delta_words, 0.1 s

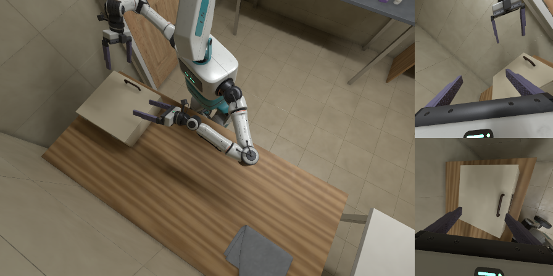R -488 807 716, -26 87 -43, 45 50 74, 128. L -319 798 442, -95 0 32, 26 61 75, 128. Base. Camera 1119, -1 94 33, 100 1 0

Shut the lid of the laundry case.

done
